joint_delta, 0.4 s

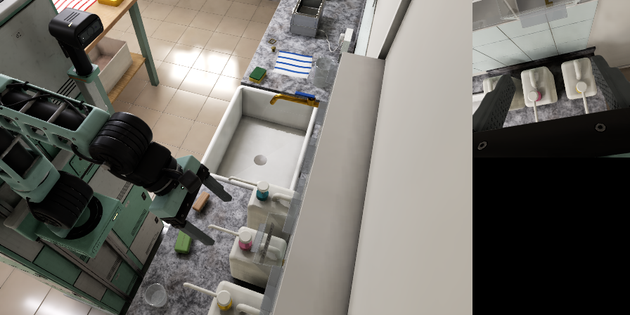R joints 0 -11 1 110 -1 41 2, 668 -112 1560, 64 0 -77, 0 -100 0, 83. Torso joints 944. Camera 799 -339 2137, -20 53 -83, 94 33 -2

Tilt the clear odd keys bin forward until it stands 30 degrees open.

done
